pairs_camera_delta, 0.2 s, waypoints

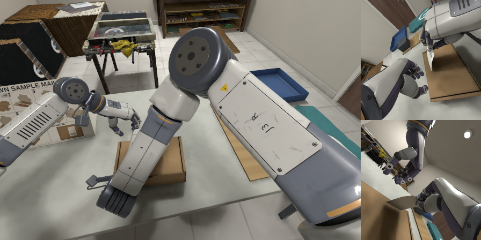R -90 64 576, 32 1 95, -6 -100 3, 0, tips 15 39 125, 21 49 125, 4 51 125, -12 47 121, -27 49 110. L -187 40 624, 0 69 72, -94 24 -24, 29, tips 15 -25 124, 21 -69 125, 4 -69 125, -12 -70 122, -28 -72 110. Base. Head -12 46. Camera 643, 0 -69 -72

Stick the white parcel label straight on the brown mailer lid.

R: position x=-1 y=+15 z=+7 rotation rx=-0.6 ry=+0.3 rz=+0.4 thumb thumb_x=+1 thumb_y=+20 thumb_z=-8 index index_x=-1 index_y=-8 index_z=-3 middle middle_x=+1 middle_y=-7 middle_z=-3 ring ring_x=+0 ring_y=+0 ring_z=+0 little little_x=+0 little_y=+0 little_z=+0 | L: position x=+0 y=+7 z=-6 rotation rx=-0.5 ry=+2.0 rz=+2.0 grip=+1 thumb thumb_x=+0 thumb_y=+0 thumb_z=+0 index index_x=+0 index_y=+0 index_z=+0 middle middle_x=+0 middle_y=+0 middle_z=+0 ring ring_x=+0 ring_y=+0 ring_z=+0 little little_x=+0 little_y=+0 little_z=+0 | base forward=+0 left=+0 turn_left=+0.0
